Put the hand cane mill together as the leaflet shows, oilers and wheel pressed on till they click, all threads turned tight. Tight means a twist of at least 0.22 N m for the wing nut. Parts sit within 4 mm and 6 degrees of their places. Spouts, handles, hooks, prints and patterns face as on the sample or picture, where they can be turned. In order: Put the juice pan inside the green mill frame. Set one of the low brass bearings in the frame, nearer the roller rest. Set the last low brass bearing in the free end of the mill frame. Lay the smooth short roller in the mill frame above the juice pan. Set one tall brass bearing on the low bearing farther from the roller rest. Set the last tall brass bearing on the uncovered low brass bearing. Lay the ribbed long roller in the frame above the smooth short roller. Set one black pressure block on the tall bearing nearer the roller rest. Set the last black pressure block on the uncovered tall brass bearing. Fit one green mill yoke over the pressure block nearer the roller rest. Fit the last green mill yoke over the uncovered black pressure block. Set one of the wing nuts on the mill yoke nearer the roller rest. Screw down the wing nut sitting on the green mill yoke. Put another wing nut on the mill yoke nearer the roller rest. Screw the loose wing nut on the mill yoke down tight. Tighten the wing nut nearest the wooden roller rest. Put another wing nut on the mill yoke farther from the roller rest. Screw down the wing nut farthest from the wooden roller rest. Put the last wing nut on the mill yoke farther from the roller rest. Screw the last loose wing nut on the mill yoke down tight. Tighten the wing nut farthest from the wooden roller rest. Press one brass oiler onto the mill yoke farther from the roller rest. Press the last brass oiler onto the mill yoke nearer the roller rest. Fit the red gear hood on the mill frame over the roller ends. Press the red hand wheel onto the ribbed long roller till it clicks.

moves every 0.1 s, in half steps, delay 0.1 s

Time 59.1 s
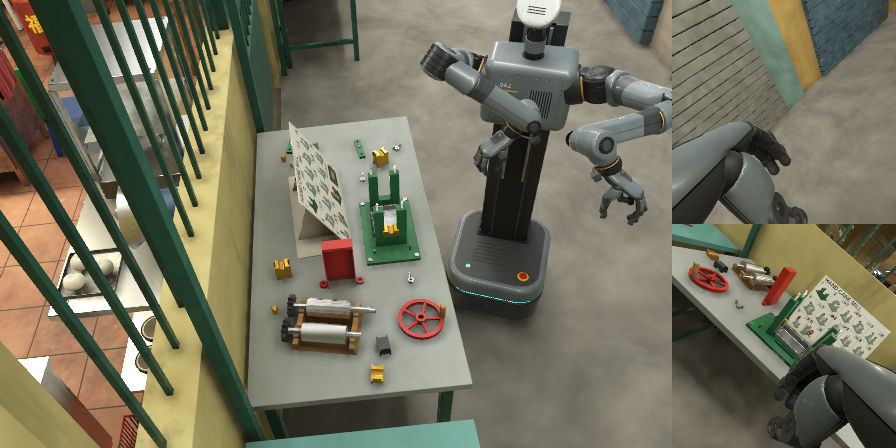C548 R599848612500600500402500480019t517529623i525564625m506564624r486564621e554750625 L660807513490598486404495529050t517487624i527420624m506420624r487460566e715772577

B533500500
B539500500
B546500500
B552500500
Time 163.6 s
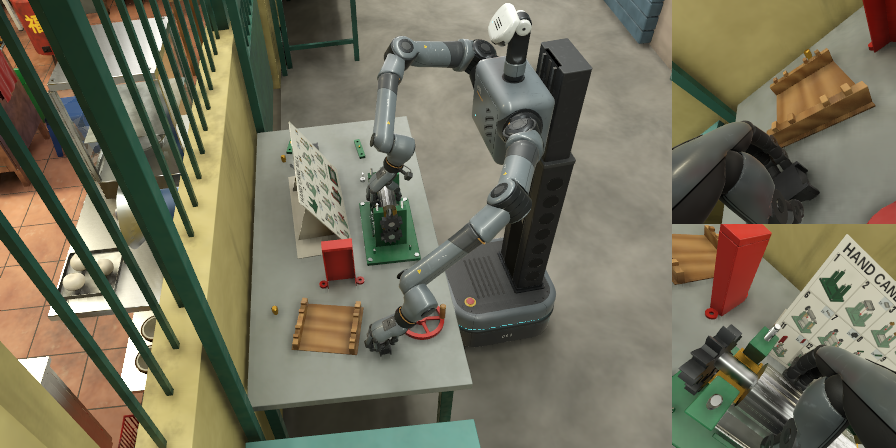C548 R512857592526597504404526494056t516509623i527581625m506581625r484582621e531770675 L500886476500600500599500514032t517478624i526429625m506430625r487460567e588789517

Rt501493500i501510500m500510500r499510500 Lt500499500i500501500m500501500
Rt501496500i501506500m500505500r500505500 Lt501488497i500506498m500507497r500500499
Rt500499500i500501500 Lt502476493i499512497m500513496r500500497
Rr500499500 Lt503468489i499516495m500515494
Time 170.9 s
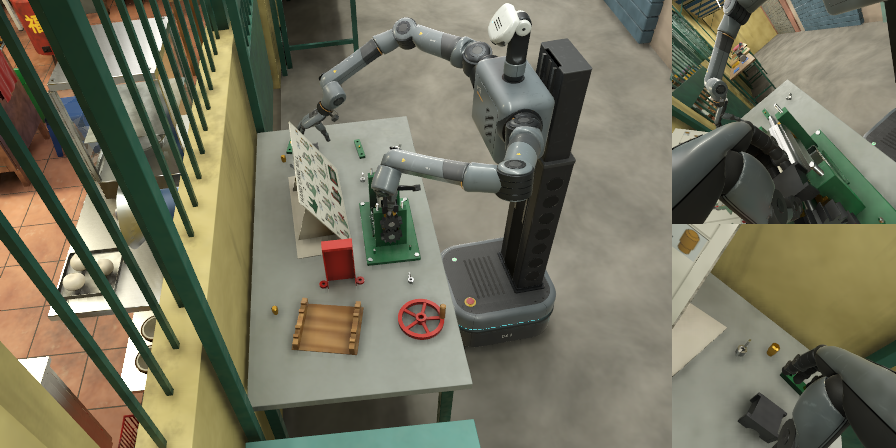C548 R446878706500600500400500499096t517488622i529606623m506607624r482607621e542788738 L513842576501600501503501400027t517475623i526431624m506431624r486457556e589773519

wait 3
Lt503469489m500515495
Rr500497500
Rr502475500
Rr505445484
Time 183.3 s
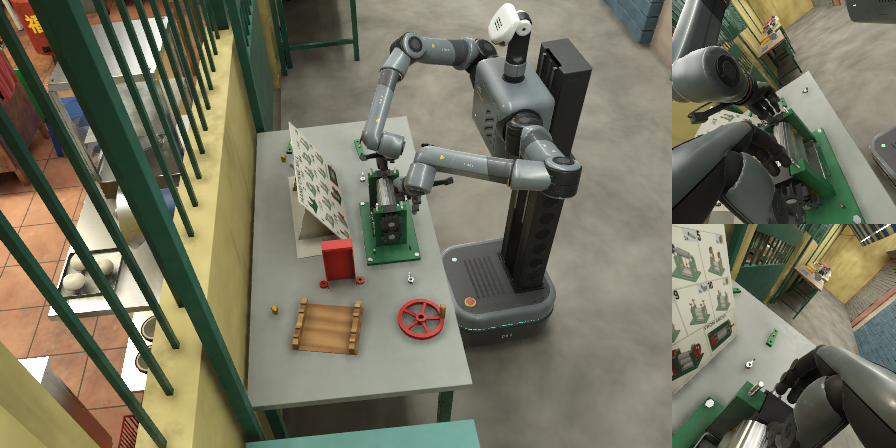C548 R511845618499600501494499600035t517522623i526574625m506574625r487542557e536763668 L528828560501600501529500404046t517484624i526422625m506422625r487460567e617770516

Rt500492501r500499506
R500500500t500495501r500499505
R500492500
R501484502r500500502
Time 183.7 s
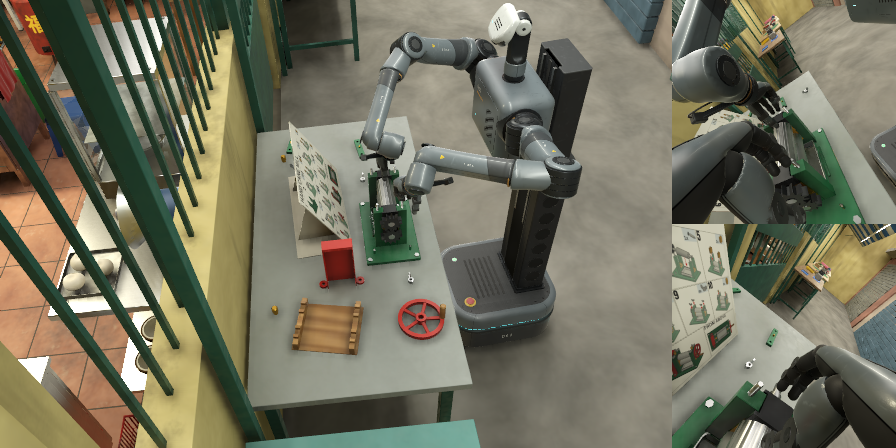C548 R511845618499600501494499600050t517511624i526578625m506578625r487540565e536763668 L528828560501600501529500404046t517484624i526422625m506422625r487460567e617770516

R502468506t500503500
R509456514500504500500t500505500
R517454533500512500500
R526462551500518500500
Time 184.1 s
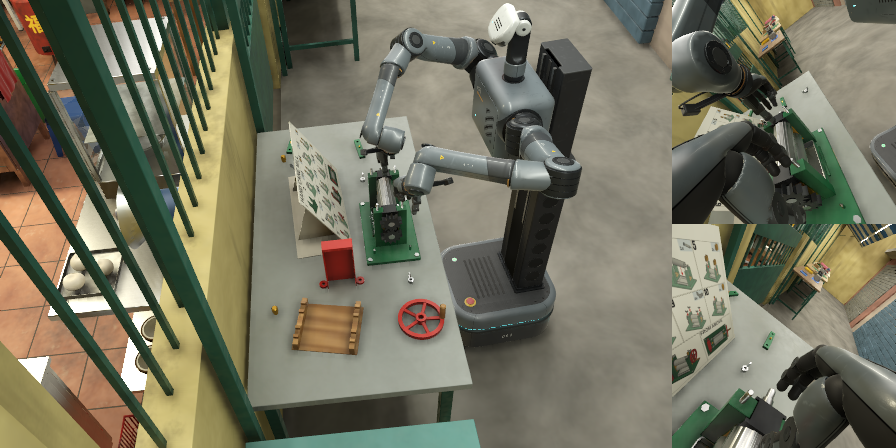C548 R511839619499600501496499600048t517513624i526578625m506578625r487540566e536759671 L527828560501600501529500404046t517484624i526422625m506422625r487460567e617770516

R534476570500524500500e504466564
R541492585499530498500e502472576
R543506594499536498500e502484584
R543516597500538500500e503492586
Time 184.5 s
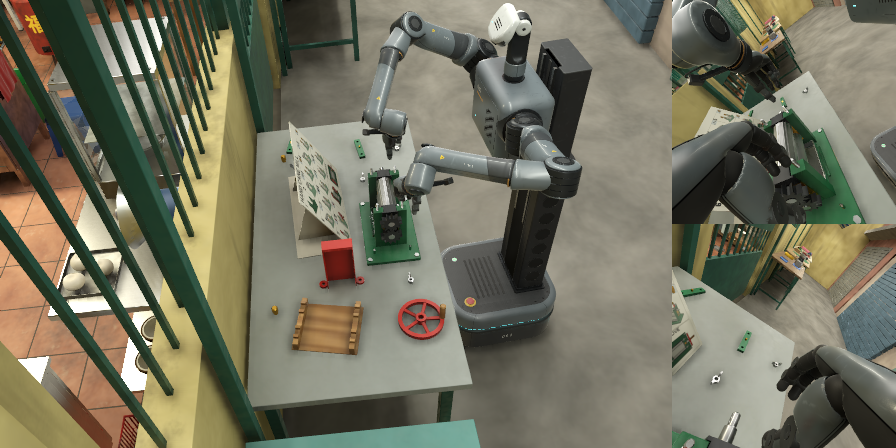C548 R520834636499600500516500599046t517515624i526578625m506578625r487540566e537752689 L528828560501600501529501404046t517484624i526422625m506422625r487460567e617770516

R542520595502538499500e507496585
R542522595500536497500e511500586
R542524595500536500500e517502590
R542526595500538500500e522506590
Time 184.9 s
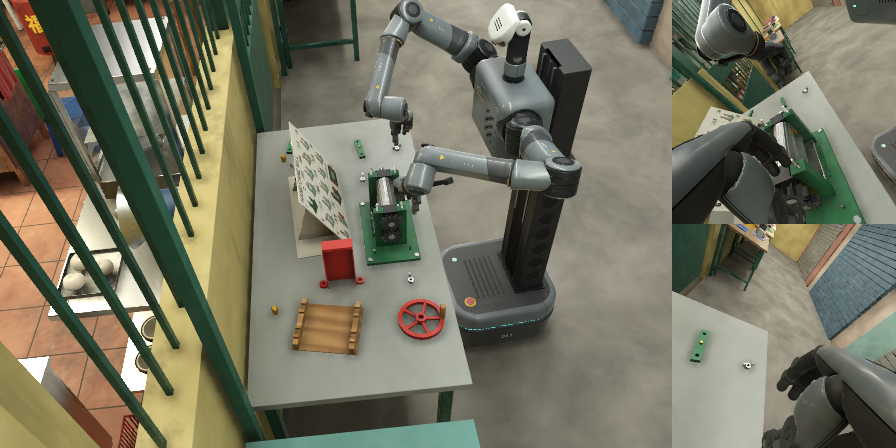C548 R528837654499600500540500592046t517515624i526578625m506578625r487540566e539751704 L527828560501600501529501404046t517484624i526422625m506422625r487460567e617770516

R540526596500538497500e528510591
R539526598500536497500e536514592
R536526597502536499500e545518593
R536526595502536499500e553534599
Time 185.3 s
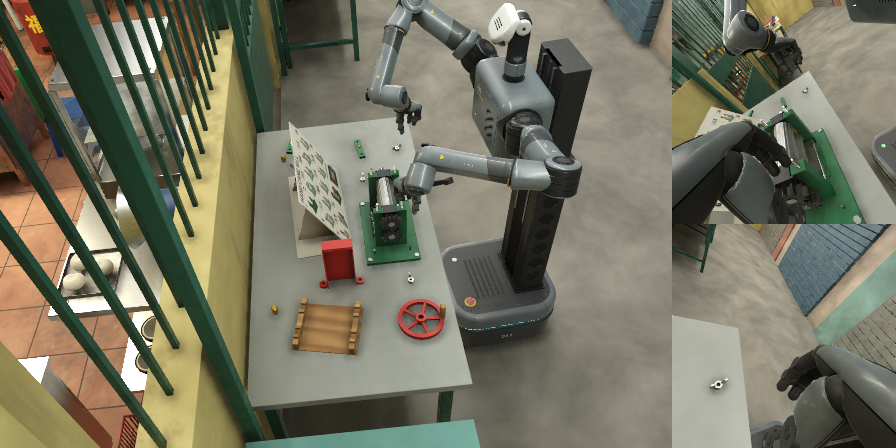C548 R537843675499600500563501577046t517515624i526578625m506578625r487540566e545753724 L527828560501600501529500404046t517484624i526422625m506422625r487460567e617770516

R534526596500536500500e565548605
R533524597500536500500e579554600
R529522590502534499500e581550583
R526520577502530499500e578542563
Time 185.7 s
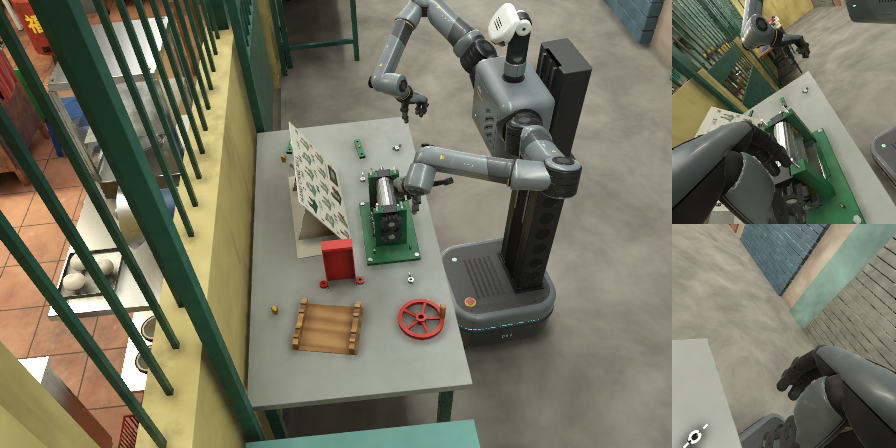C548 R545849698499600500584501554046t517515624i526578625m506578625r487540566e564765751 L527828560501600501529500404046t517484624i526422625m506422625r487460567e617770516

R519514554503520500500e560530542
R511508535503512500500
R504502517502506499500
hold
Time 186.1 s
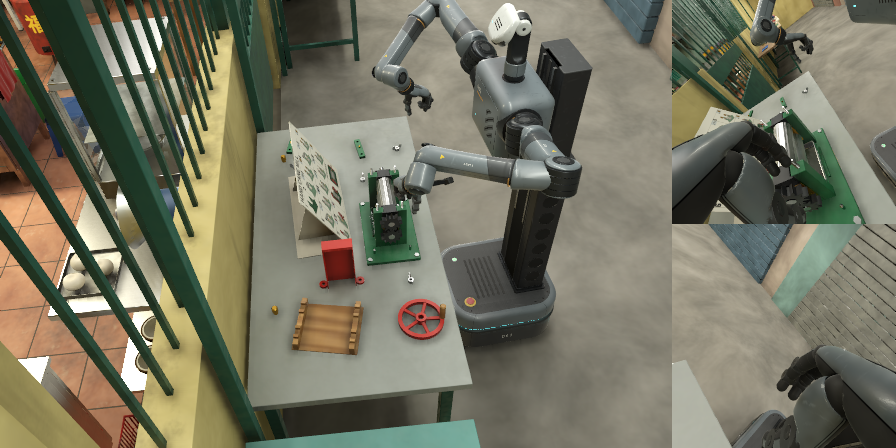C548 R549851708499600500590501543046t517515624i526578625m506578625r487540566e574769757 L528828560501600501529500404046t517484624i526422625m506422625r487460567e617770516

hold
hold
hold
B501500499
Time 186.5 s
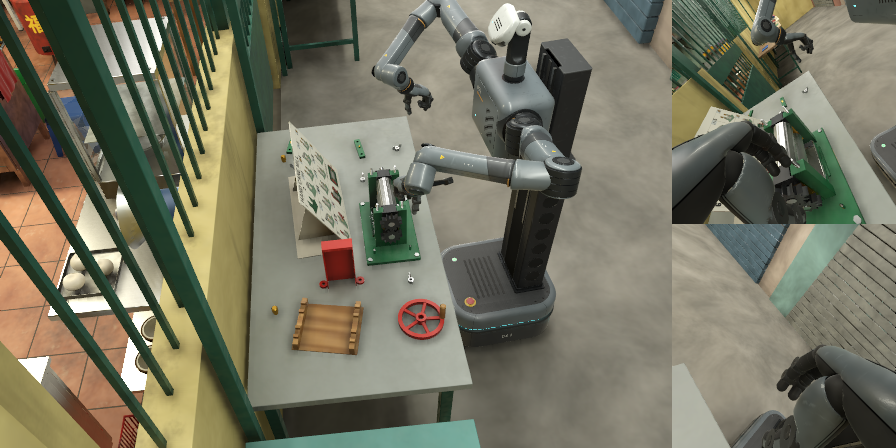C548 R549851709500600501591500542046t517515624i526578625m506578625r487540566e574770757 L527828560501600501529500404046t517484624i526422625m506422625r487460567e617770516

B509500495
B523500487
B539499477
B549499471
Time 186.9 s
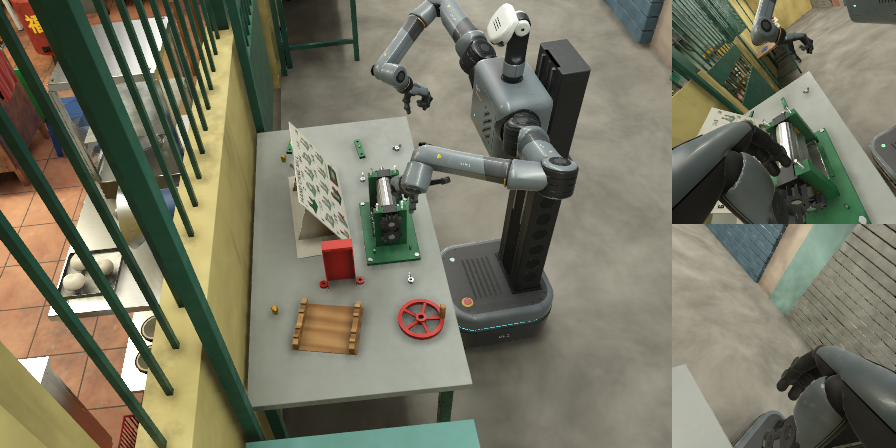C548 R547851710499600501591500541046t517515624i526578625m506578625r487540566e572769757 L523827561500600501528501404046t517484624i526422625m506422625r487460567e610770516

B554499470
R497502503500502500500 B551499472
B543499476
L508496501 B529499483
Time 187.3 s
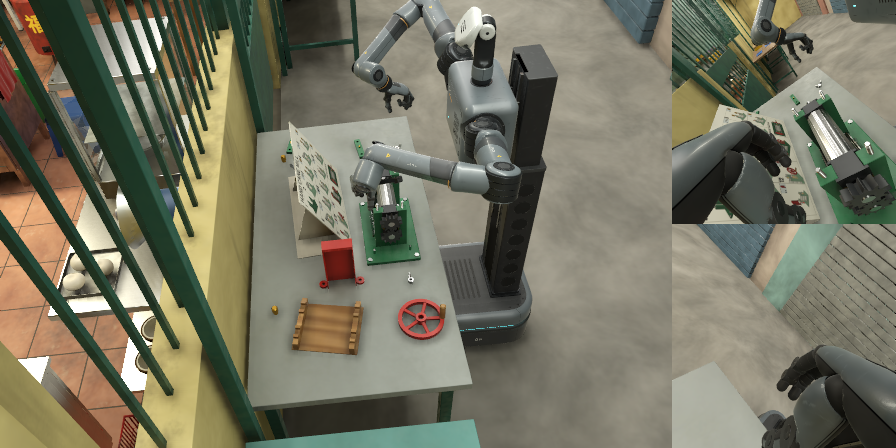C548 R527852716500600501595500531046t517515624i526578625m506578625r487540566e558770761 L489828570502600501518500402046t517484624i526422625m506422625r487460567e570770516

R509498498 B513500493
L509496498 B502500494
R509496498 B499500485
B499500469
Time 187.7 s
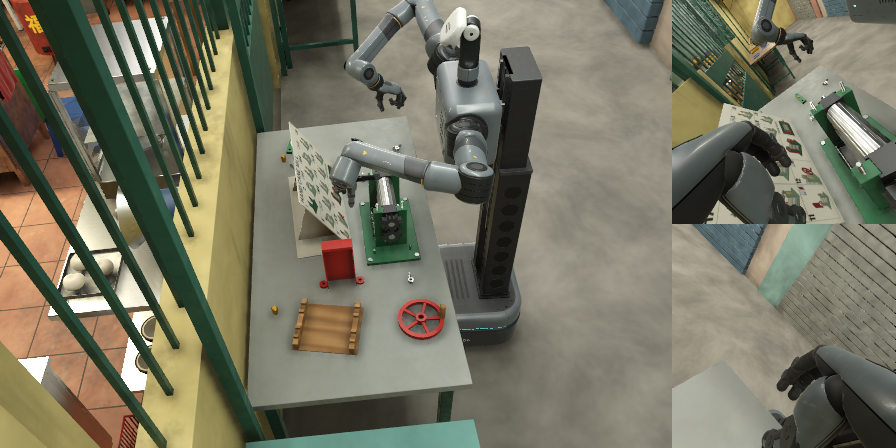C548 R525851717500600501596500528046t517515624i526578625m506578625r487540566e558770762 L482828573501600501515500401046t517484624i526422625m506422625r487460567e563770517

L497500505 B500500454
B500500444
R501502504 L497500505 B500500436
B500500431
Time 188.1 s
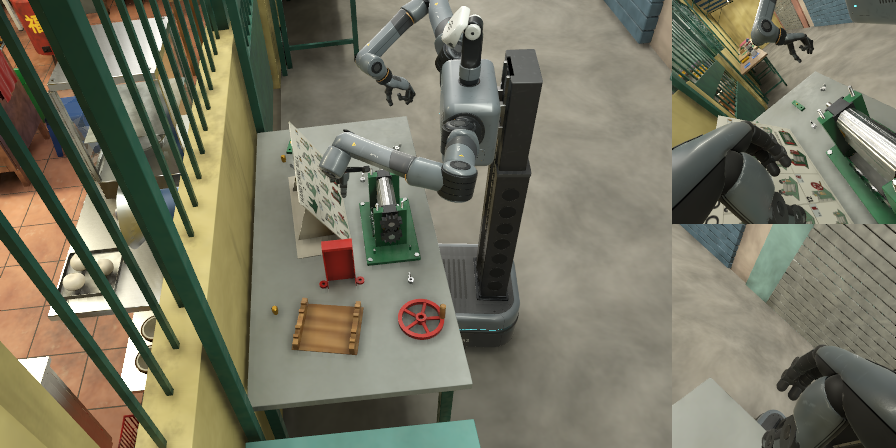C548 R536852726500600501599500514046t517515624i526578625m506578625r487540566e578770766 L474828590501600500501500400046t517484624i526422625m506422625r487460567e544770523

R504498499 B500500426
B500500424
B500500424
B500500426
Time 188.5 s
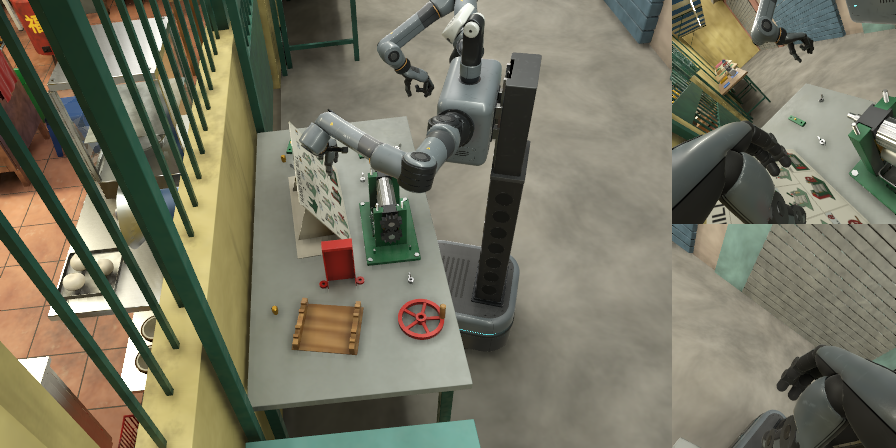C548 R555851735500600501600500495046t517515624i526578625m506578625r487540566e600770767 L467828613501600500482500402046t517484624i526422625m506422625r487460567e525770533

B500500431
B500500438
B500500447
B500500458
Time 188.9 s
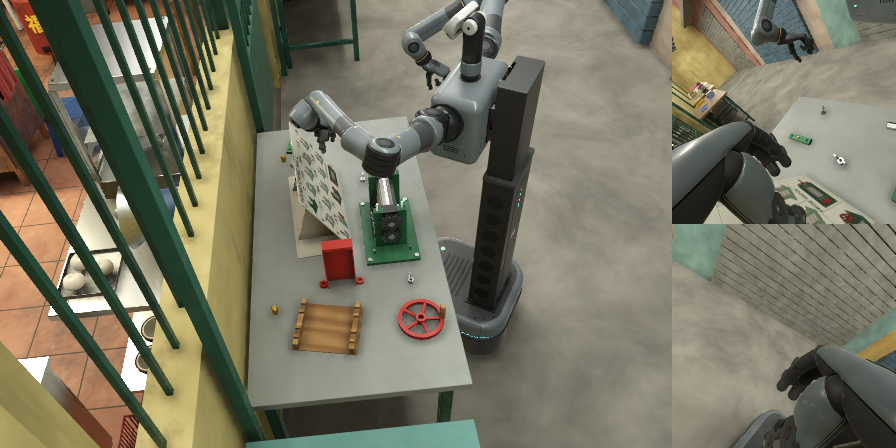C548 R578851742500600501596500472046t517515624i526578625m506578625r487540566e631770761 L464828643501600500460500408046t517484624i526422625m506422625r487460567e501770553

B500500470
R499500498 L500500497 B500500484
R496500498 L499500496
L499500496
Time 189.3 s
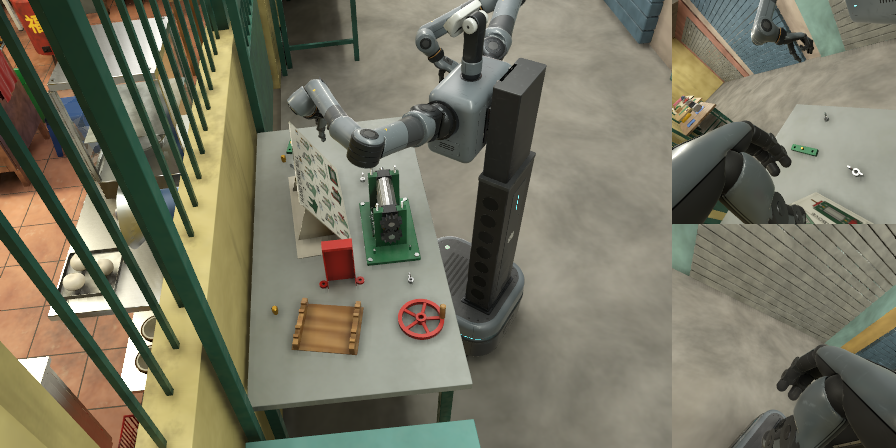C548 R586852743500600501593500464046t517515624i526578625m506578625r487540566e638770759 L465828654501600500453500412046t517484624i526422625m506422625r487460567e496770559

R499498498
hold
hold
L499502508500496500500t500498500i500502500m500503500
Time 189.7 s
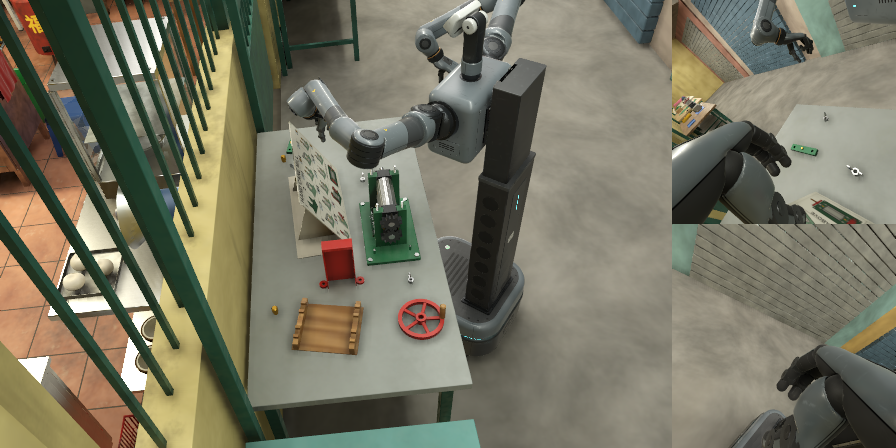C548 R585851743500600501594500465046t517515624i526578625m506578625r487540566e637770759 L465828653501600500453500412046t517484624i526422625m506422625r487460567e497770559

L494508518500488500500t500496500m500503499
L490514532500480500500t501486498i499507499m500507498r500500498
L487520544500474500500t500497500i500502500m500502500r500501500
L483524552500468500500t500502500m500499500r500500501
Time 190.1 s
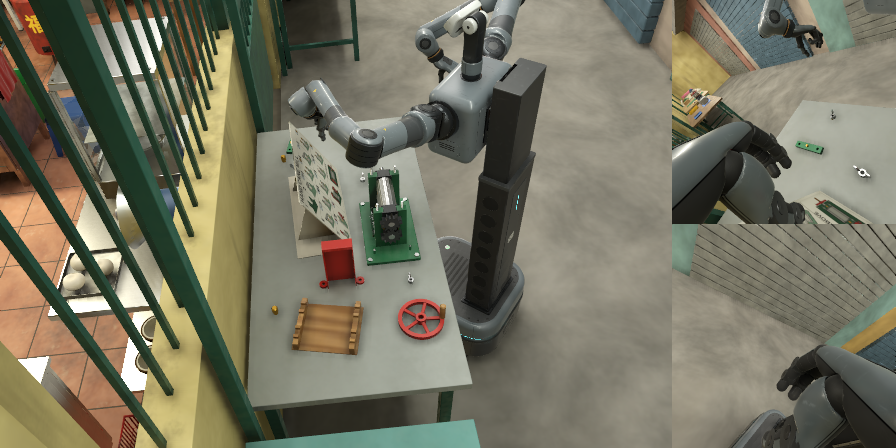C548 R585851743500600501594500465046t517515624i526578625m506578625r487540566e637770759 L463830658501600500463500407033t517476623i526427624m506427624r487460566e494771561

L480526558501464502500m500497501r500500501
L477526560501462502500i500499500
L476526559500460500500
L473526558501460502500
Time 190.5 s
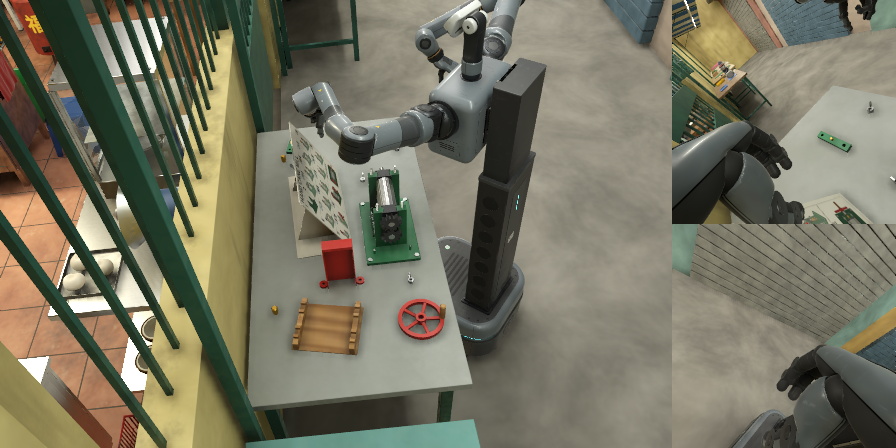C548 R585851743500600501594500465046t517515624i526578625m506578625r487540566e637770759 L459836670501600499489500401039t517481623i526425625m506425625r487460567e488772567

L472528557501462502500
L470528555501462502500
L470528555501462502500e471506544
L469528557501462502500
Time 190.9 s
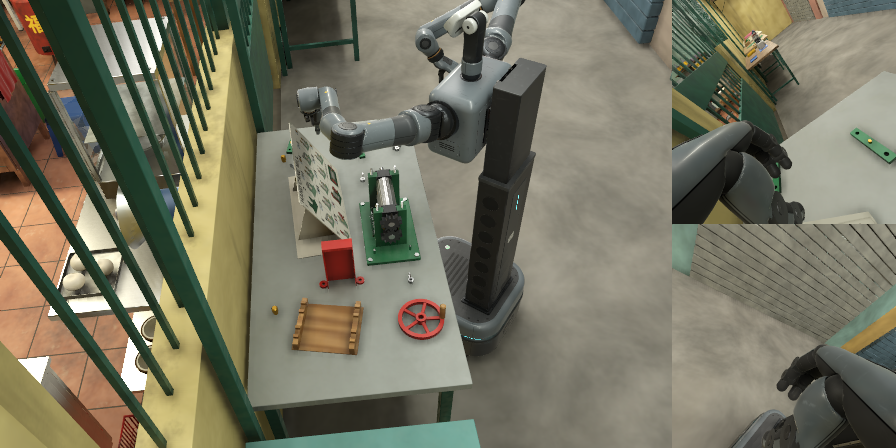C548 R585851743500600501594500465046t517515624i526578625m506578625r487540566e637770759 L452842682501600500518499402039t517481623i526425625m506425625r487460567e481774576

L465526555501462502500
L465530552501460502500
L464530550501460502500
L462530549501462502500
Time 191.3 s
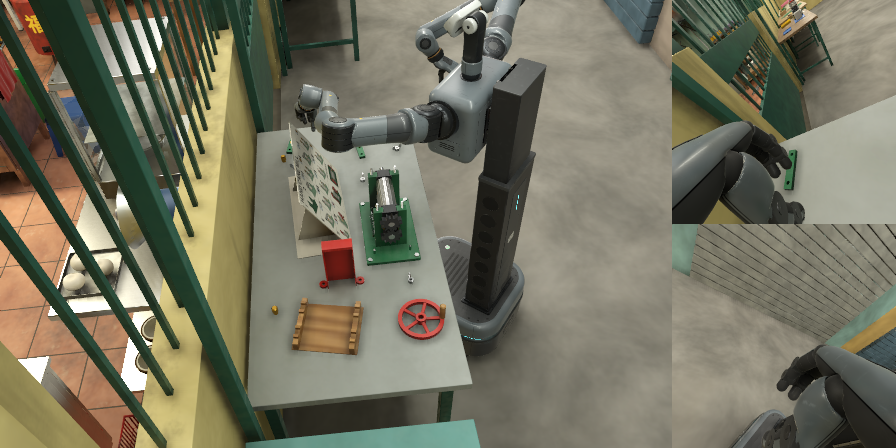C548 R585851743500600501594500465046t517515624i526578625m506578625r487540566e637769759 L446847693501600500542499409039t517481623i526425625m506425625r487460567e476777585

L461532547501462502500
L461534547501460502500
L461536547498460501500e486524568
L461538544498460501500
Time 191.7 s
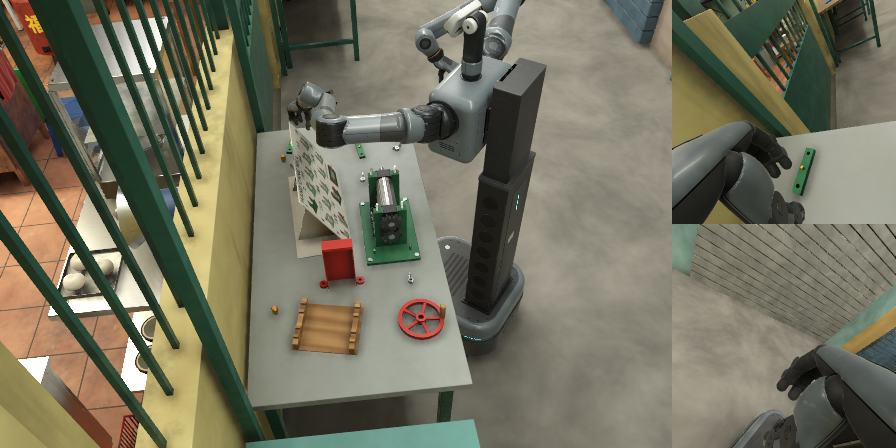C548 R585851743500600501594500465046t517515624i526578625m506578625r487540566e638770759 L437855705501600500569500428039t517481623i526425625m506425625r487460567e471784602

L462540542500462503500
L462544536501462502500
L463548533501460502500
L464552529498460501500
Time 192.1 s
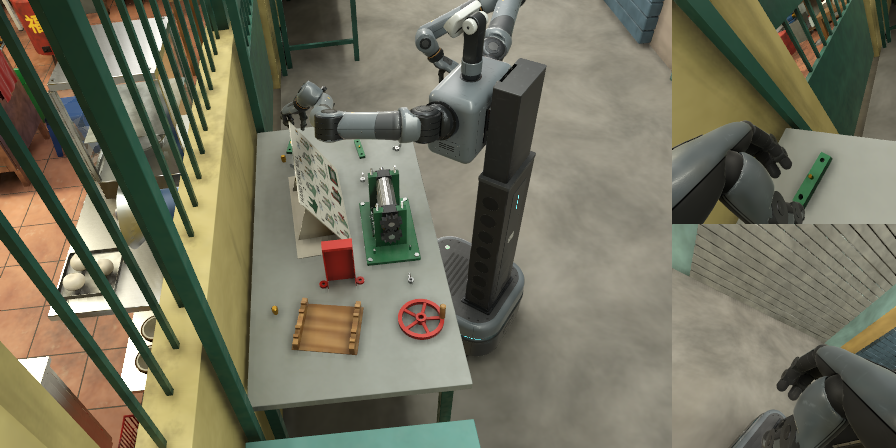C548 R585851743500600501594500465046t517515624i526578625m506578625r487540566e638770759 L429865714501600500587500450039t517481623i526425625m506425625r487460567e470792617

L469556525498462501500
L477556519500464503500
L482550512500468503500e516532549
L488538505501478502500e510524538
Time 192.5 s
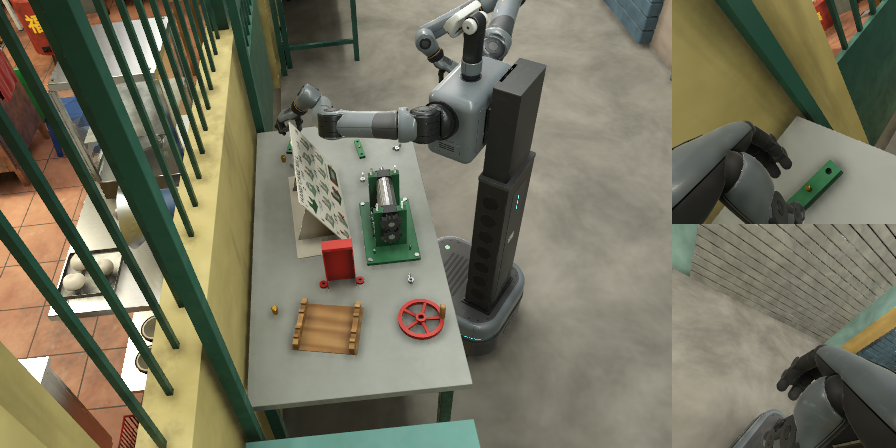C548 R585851743500600501594500465046t517515624i526578625m506578625r487540566e638770759 L424875718500600500596500473039t517481623i526425625m506425625r487460567e472799627

L494524502501486502500e508514522
L497512500500492500500e505508512
hold
hold
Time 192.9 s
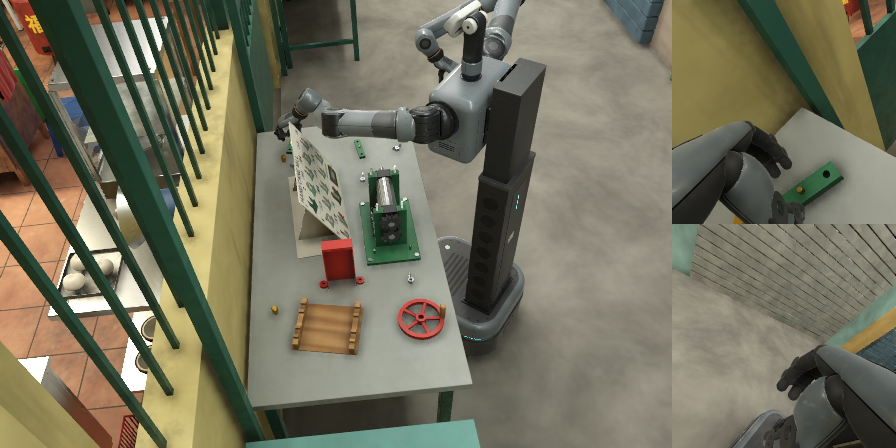C548 R585851743500600501594500465046t517515624i526578625m506578625r487540566e637770759 L422881719500600500599500486039t517481623i526425625m506425625r487460567e474803633

hold
L500512500500502500500
L500524503
L500534503500502500500
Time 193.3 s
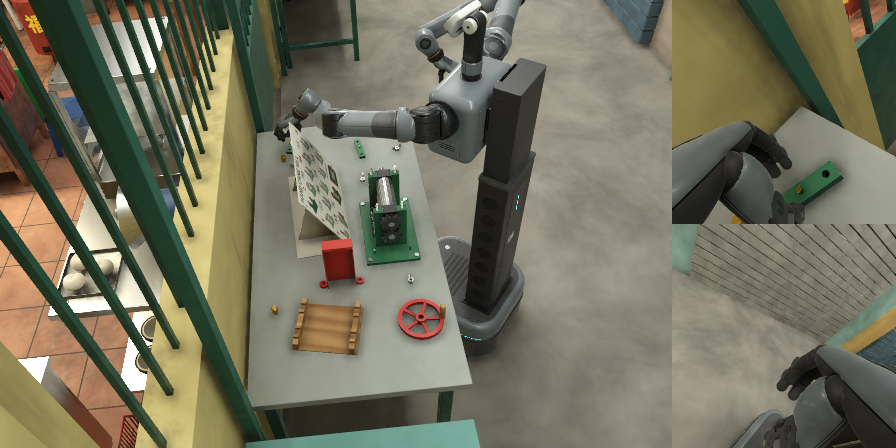C548 R585851743500600501594500465046t517515624i526578625m506578625r487540566e637770759 L422883719500600500599500485039t517481623i526425625m506425625r487460567e474803633

L500534503
L500528503500502500500
L500520500
hold
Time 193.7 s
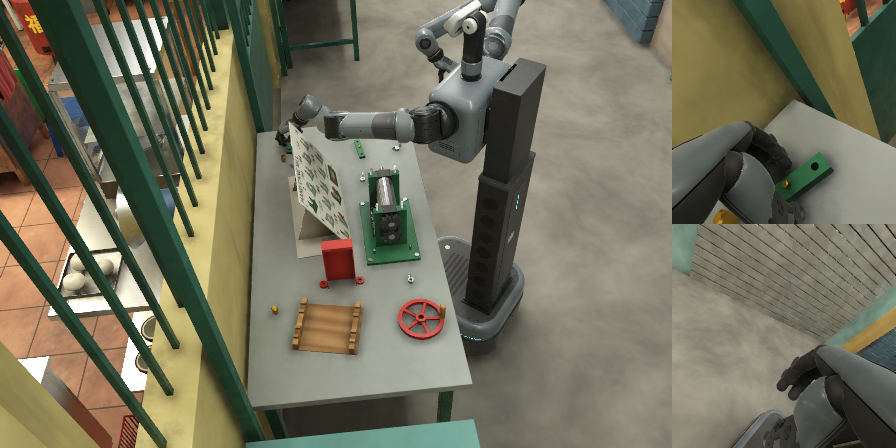C548 R585851743500600501594500465046t517515624i526578625m506578625r487540566e637770759 L422890720500600500599500483039t517481623i526425625m506425625r487460567e476808635

L500502500
Lt500497500i500503500m500503500
Lt500495500i500505500m500505500
Lm500505500
Lt500495500i500505500m500505500
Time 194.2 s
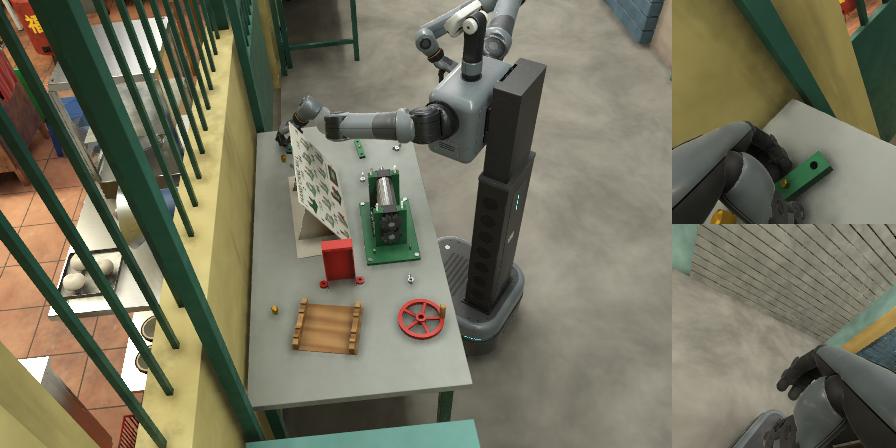C548 R585851743500600501594500465046t517515624i526578625m506578625r487540566e637770759 L422890720500600500599500483035t517480623i526428625m506428625r487460567e476808635

Li500505500m500505500
Lt500496500i500505500m500505500
Lt500495500i500505500m500505500
Li500505500m500505500
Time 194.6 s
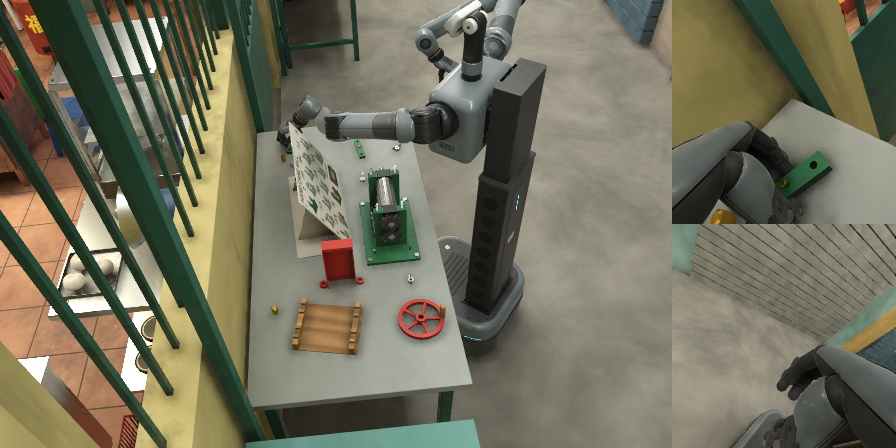C548 R585851743500600501594500465046t517515624i526578625m506578625r487540566e637770759 L422890720500600500599500483025t517476624i525434625m506434625r487460567e476808635

Lt500495500i499505500m500505500
Lt500494499i500503499m500502499
Lt502482495i499508497m500507496r500500498
Lt503470489i499513495m500512494r500500497
Lt504468487i499515494m500514493r500500497
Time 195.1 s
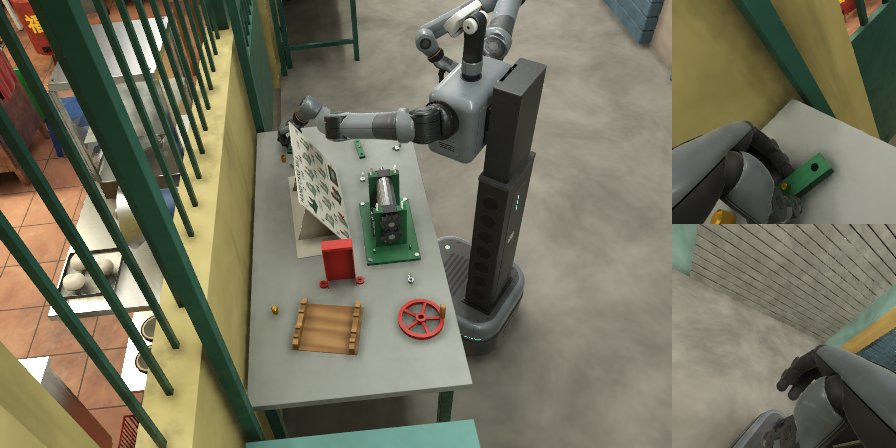C548 R585851743500600501594500465046t517515624i526578625m506578625r487540566e637770759 L422890720500600500599500483019t517473624i525437624m506438624r487460566e476808635

L500496500t504468487i499516494m500515493r500500497
L504486499500504503500t504469488r500500497
L513464500501510502500i499517494r500500497
L524444501500516500500r500500497
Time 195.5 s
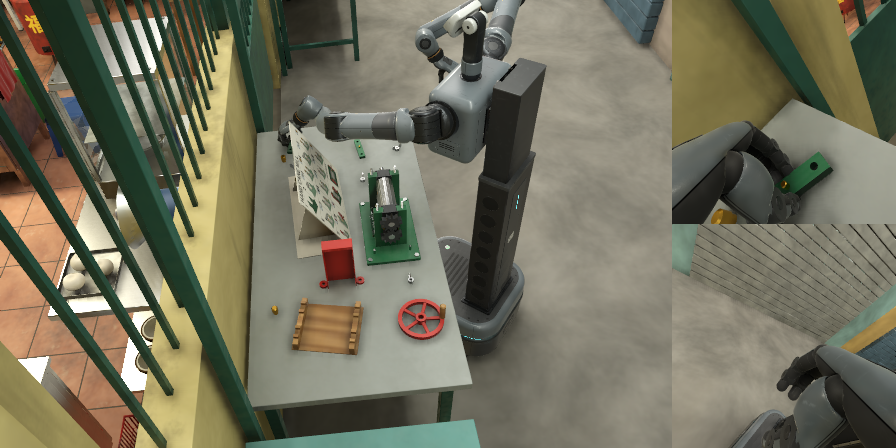C548 R585851743500600501594500465046t517515624i526578625m506578625r487540566e637770759 L422889720500600500598500482018t517472623i525437624m506438624r487460562e475808634

L542428501500524500500e483446460
L560422500500532500500r500499497e482438456
L570422500500536500500
L577426502499536498500
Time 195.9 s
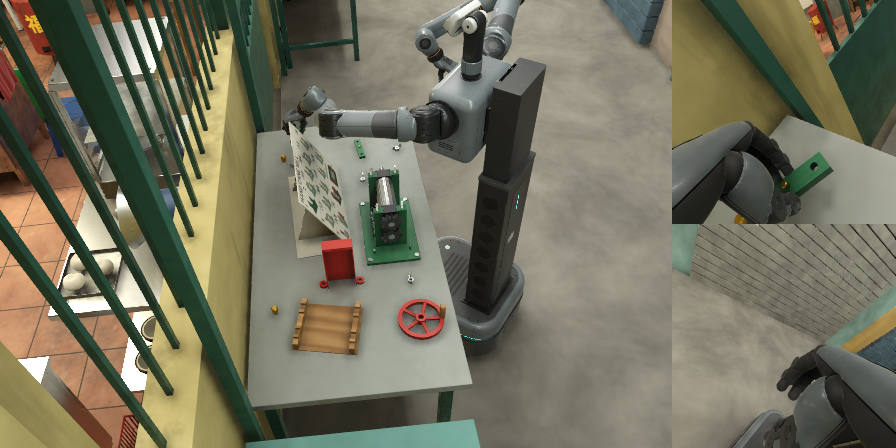C548 R585851743500600501594500465046t517515624i526578625m506578625r487540566e637770759 L433873720499600500593501462018t517472623i525437625m506438624r487459558e471795623

L579426502499536498500r500499499
L584428501500538500500
L587430502500538500500
L585430503499538498500e503456472
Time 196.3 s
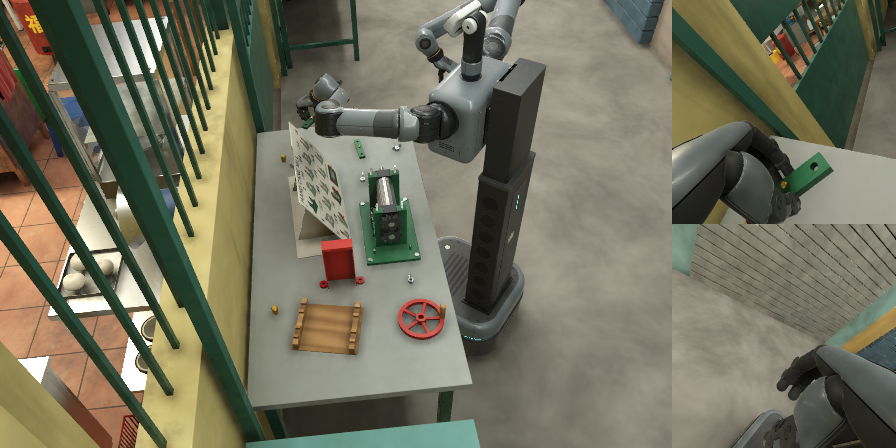C548 R585851743500600501594500465046t517515624i526578625m506578625r487540566e637770759 L450858721499600500579501438018t517472623i525437625m506438624r487458557e470786615

L584432501499536498500e505458481
L585432503499536498500e506460482
L585432503499538498500e507462486
L582430503500538500500e508462488
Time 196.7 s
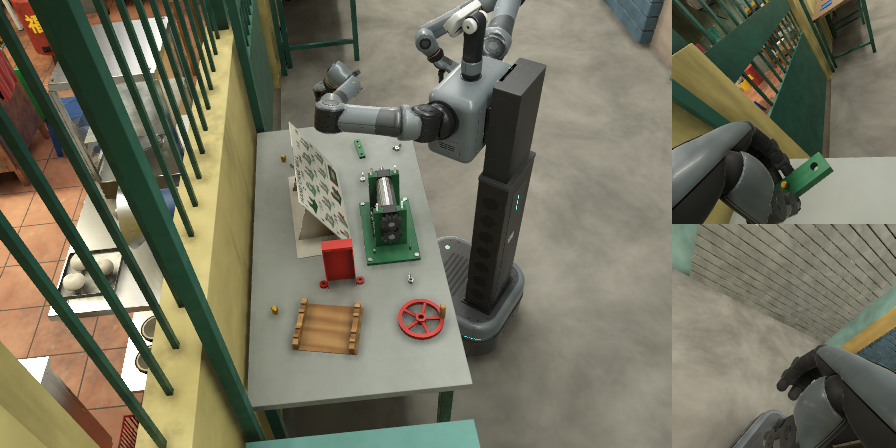C548 R585851743500600501594500465046t517515624i526578625m506578625r487540566e637770759 L466845721499600500562500421018t517472623i525437625m506438624r487458557e471779611

L574434502500534500500
L562442501499528498500
L545456502499522498500
L530472502499514498500
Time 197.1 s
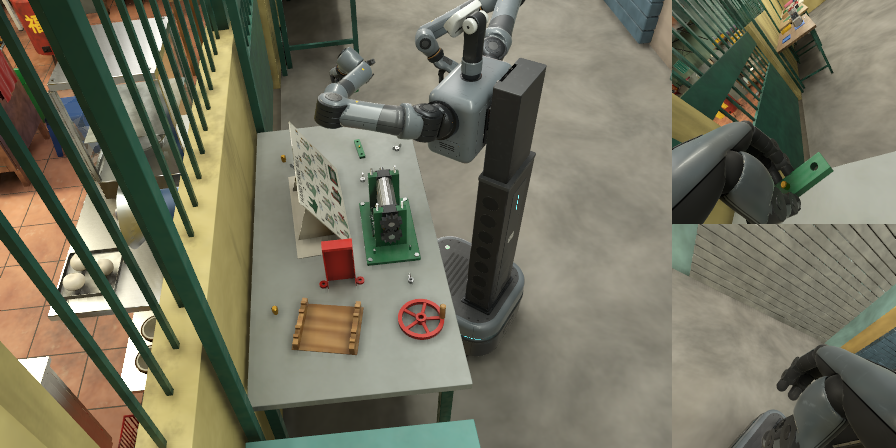C548 R585851743500600501594500465046t517515624i526578625m506578625r487540566e637769759 L483830721499600500538500408018t517472623i525437625m506438624r487458557e473771609

L514484501
L503494500502502499500
L500498500
L500500500500500500500
